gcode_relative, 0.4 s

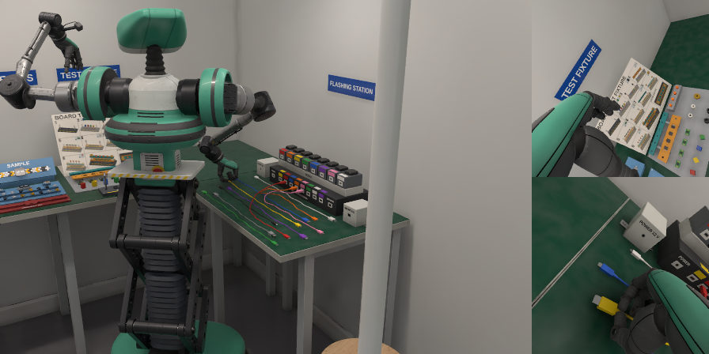R 475 -142 4, 0 0 -100, 61 -79 0, 0, tips 18 40 106, 19 55 107, 6 43 71, -10 41 63, -21 39 57. L 371 467 510, 0 0 -100, -100 0 0, 96, tips 15 12 123, 21 -106 124, 4 -106 125, -13 -107 122, -28 -104 102. Base. Camera -1636 -568 763, 94 12 -32, 12 -99 0

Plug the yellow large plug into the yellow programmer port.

T1 G91 G1 X-1.7 Y-3.0 Z35.2 A0.1 B-0.8 C-13.9 S0.3
